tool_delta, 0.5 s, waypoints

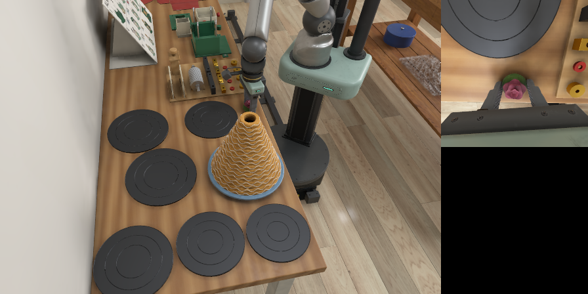R 101 788 897, 0 100 -1, -29 1 96, 46. Camera 1621, 0 75 67, 100 0 0

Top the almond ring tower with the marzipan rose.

R501496458499501500494
